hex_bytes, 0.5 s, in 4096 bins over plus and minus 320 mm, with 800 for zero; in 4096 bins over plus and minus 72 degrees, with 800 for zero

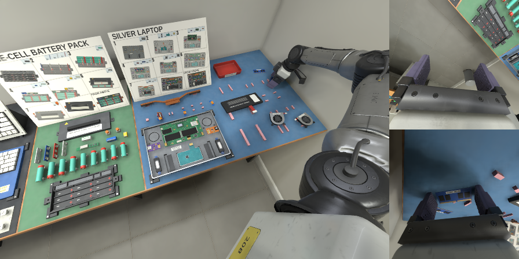R 432 595 626, -23 96 13, -48 0 -88, 80. L -531 278 -129, 0 100 0, 67 0 74, 94. Base. Head -48 62. Camera 612, 0 88 47, 100 0 0

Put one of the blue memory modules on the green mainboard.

8007FF8027FF8048024F1800800800800800800000800800800800800
